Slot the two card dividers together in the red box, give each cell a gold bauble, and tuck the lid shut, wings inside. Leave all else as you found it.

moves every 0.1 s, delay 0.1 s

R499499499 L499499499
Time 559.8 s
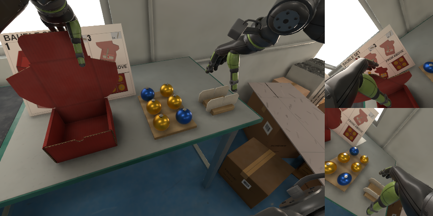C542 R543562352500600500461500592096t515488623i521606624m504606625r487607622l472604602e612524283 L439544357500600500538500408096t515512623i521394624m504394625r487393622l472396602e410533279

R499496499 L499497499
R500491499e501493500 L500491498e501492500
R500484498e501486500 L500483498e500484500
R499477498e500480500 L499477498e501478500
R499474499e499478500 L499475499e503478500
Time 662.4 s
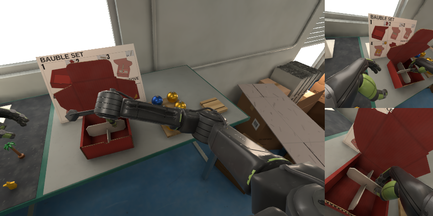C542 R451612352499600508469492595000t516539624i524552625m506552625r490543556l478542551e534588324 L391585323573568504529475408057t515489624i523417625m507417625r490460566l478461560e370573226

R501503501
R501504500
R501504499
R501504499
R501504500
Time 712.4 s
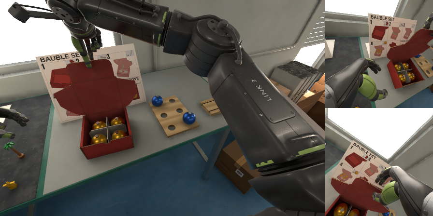C542 R437556369492599512469486594028t515525625i524569625m506568625r490540566l478539559e522529324 L391585323573568504529475408057t515489624i523417625m507417625r490460566l478461560e370573226

R501503499
hold
hold
hold
Rt500506500i500496500m500495500
hold
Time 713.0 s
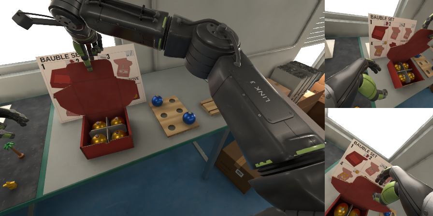C542 R437558369492599512469486594028t515525625i524568625m506568625r490540566l478539559e523531325 L391585323573568504529475408057t515489624i523417625m507417625r490460566l478461560e370573226

Rt500506500i500496500m500495500
Rt500505500i500496500m500495500
Rt500505500i500496500m500495500
Rt500505500i500496500m500495500
Rt500505500i500496500m500495500
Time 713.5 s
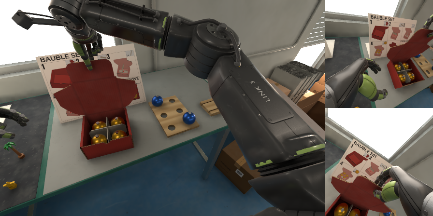C542 R437558369492599512469486594011t515534625i524562625m506559625r490540566l478539559e523531325 L391585323573568504529475408057t515489624i523417625m507417625r490460566l478461560e370573226

Rt500505500i500496500m500495500
R502499500t500505500i500495500m500495500
Rt500506500i500495500m500495500
R502499497503501501500t500502499i500495500m500499499
R503500493508501503500t500501499i500495500m500500499
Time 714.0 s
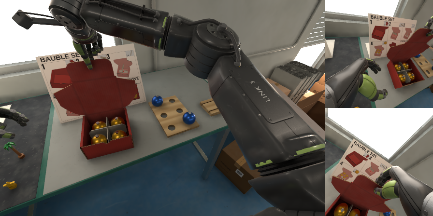C542 R437558370492599512470486594001t515539625i524555626m506554626r490540566l478539559e523531325 L391585323573568504529475408057t515489624i523417625m507417625r490460566l478461560e370573226

R504501490512500504500t500506498i499499499m500496498
R505501488515500505500t501511497i499498498m500494498r500500498l500500499
R505502487517500506500t501515495i498496497m499493497r500500497l501500497e513499503
R505504487517500506500i499494498m499492497
R505505488517500506500r500500497l501501497
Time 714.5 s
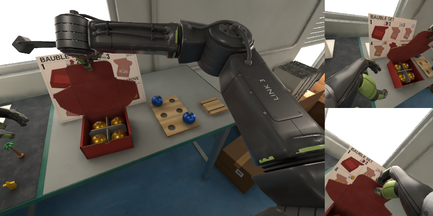C542 R438559365484591538473459587000t515541624i523555625m506554626r490540564l479539558e530530327 L391585323573568504529475408057t515489624i523417625m507417625r490460566l478461560e370573226

R505507488517500505500t502512496r500500497l501501497
R504509488517500505500t502511496
R504511489517500505500m499491495r500500497l500500498e497508502
R504513490517500505500e496509502
R504515491516500505500i498492497m499490495r500501497l500500498e493513502
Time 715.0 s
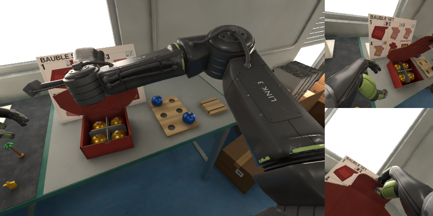C542 R440560360475571566479430568000t515542624i524556626m507555626r490540560l479540554e532533329 L391585323573569504529475408057t515489624i523417625m507417625r490460566l478461560e369573227

R503517492516500505500e489514501
R503519492517500505500t501509497r500501498l500501498e488515501
R503520493517500505500e485517500
R502519495517501505500r499501499e484522500
R502517496517501505500e487529501
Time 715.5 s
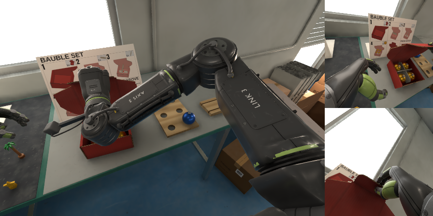C542 R441567356468543584487410542000t515542624i524555625m507555626r490541557l478541551e527539329 L391585323573568504529475408057t515489624i523417625m507417625r490460566l478461560e369573227

R502517496517500506500e490534501
R501518497517500506500t502511497r500501499l500501499e491536500
R501518499517501505500e491536498 Le500500499
R501516499516501505500e493534497
R500513499514500504500e497530497
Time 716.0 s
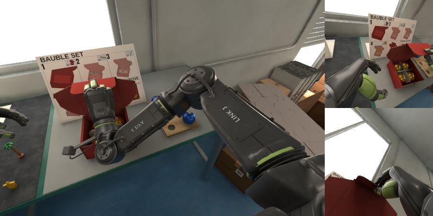C542 R441574354466511593497401511000t515541625i524554625m506554626r490542556l478542551e522556329 L391585323573569504529475408057t515489624i523417625m507417625r490460566l478461560e369573227

R501510500509500503500e498524497
R501505501504501501500e500516498
Rt503513495i499495498m499491496r500501500e501509499
hold
hold
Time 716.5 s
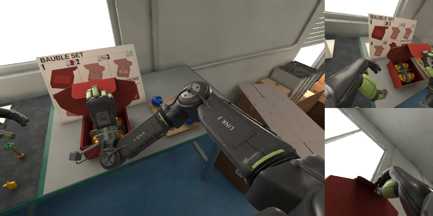C542 R441577354466499594501400499000t515541625i524554625m506554626r490543556l478542551e522566328 L391585323573569504529475408057t515489624i523417625m507417625r490460566l478461560e369573227

Rt502509497i499496498m500493497 L502500502503500505500t500498500i500501500m500501500
R501500500t501503499i500499499m500498499e502505500 L504501505506499510500t500499500
Rt500499500i500501500m500501500e502505500 L506502506508499513500
R502500499t500497500i500503500m500503500 L506502507509499515500
R504495492t500495500i500505500m500505500e503505500 L506502508509499517500
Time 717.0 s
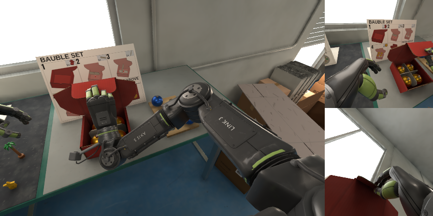C542 R442576354466499594501400499001t515539625i524556625m506556626r490543556l478542550e523567328 L392586325561578512533488406056t515488624i523418625m507418625r490460566l478461560e369573225

R508491483t500484500i501515500m500516499r500498503l500498504e509509501 L506503508509499517500
R514489479497500499500t500474499i502530499m499529497r500499503l500499503e515511502 L506503507510499516500
R521491481494500497500i499531498m499527497r500498506l501498506e523513503 L506504507510499516500
R526499495489500496500t500486499i497523497m500512499r500499503l501499503e534517503 L507504507510499516500
R529509510485500494500t500495500i498501500m500500501r500500502l500500502e542520501 L507503508510498516500
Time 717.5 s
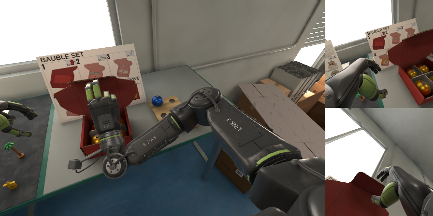C542 R448573345466507594498400507057t515514624i524588624m506586624r490541561l478540555e530572329 L394589331535589528534516407055t515488624i523418625m507418625r490460566l478461560e369574223

R530514518483500493500i500492502m500495502r500500502l500500502e544515500 L507504508509498516500
R529515519483499493500i501490502m500497501 L507505508509499516500
R529514518483499494500r500500502 L506504507510499517500
R529513518483500494500r500500502l500500502 L506505507510499517500
R529514518482500493500e537488498 L506505508510499516500
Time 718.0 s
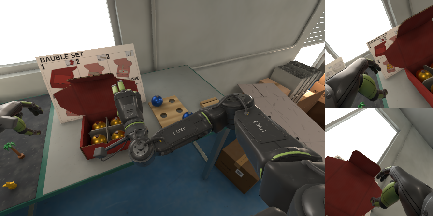C542 R464582354468541585486409538056t515511624i524582625m506582625r490541564l478539558e553577329 L395592336506589545528542414055t515488624i523418625m507418625r490460566l478461560e370578223

R529514518482499493500e537484497 L505506511509499515500
R529513518483499493500r500499501l501500501e536483495 L499508520507499512500
R529515519483499493500 L494510529504499508500
R528514520483500493500 L492508530502499504500
R526515522483500493500 L493506524
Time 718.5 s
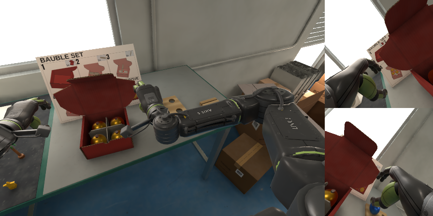C542 R479592364474570566474429565055t515511624i524582625m506582625r490540566l479539560e572569327 L394597347487582556519557420055t515488624i523418625m507418625r490460566l478461560e374586230

R515513527487500495500 L496503513
R504512531493500497500 L498500504
R496509530497500499500e492497504
R493506524
R495502513
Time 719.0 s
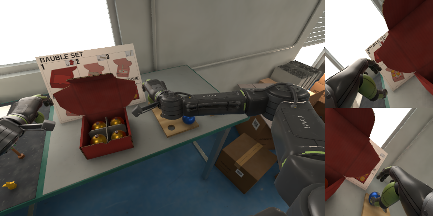C542 R483599379479582553470443576055t515511624i524582625m506582625r490540566l479539560e578565325 L392598352487582556519558421055t515488624i523418625m507418625r490460566l478461560e376587235

R499501504
hold
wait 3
L501499499
R500499499
R499499499
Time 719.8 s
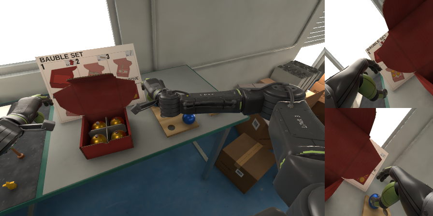C542 R483600381479582554470442576055t515511624i524582625m506582625r490540566l479539560e576566326 L392598352487582556519558421055t515488624i523418625m507418625r490460566l478461560e376587234

hold
hold
hold
R493496497 L507499502
R486494495500499500500 L514499504500500499500
R487494493 L514499501
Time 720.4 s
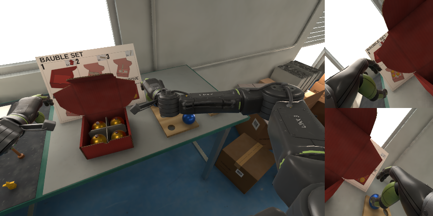C542 R481600381479582554470442576055t515511624i524582625m506582625r490540566l479539560e575566326 L393598353487582556519558421055t515488624i523418625m507418625r490460566l478461560e377588235

R491496491 L511499496
R495497488 L510499493
R498498487 L509498491
R498499487 L508498490
R498499486 L510499490i501501500e498498496
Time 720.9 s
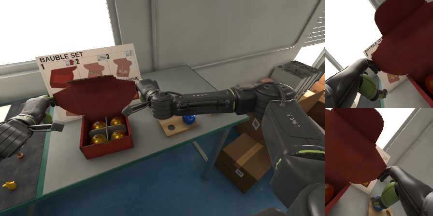C542 R477598376479582553470442576055t515511624i523582625m506582625r490540566l479539560e571566327 L399598351487582556520558421055t515488624i523418625m507418625r490460566l478461560e378590236

R497498482 L514499488
R494498478500499500500i502500500e495499502 L518498486
R490498476500499501500e491501503 L522498487500502499500
R488498477499499502500i503500500e489503503 L523499490500501497500i503499500
R486499480498499503500e487504503 L524500494501501497500i503499500
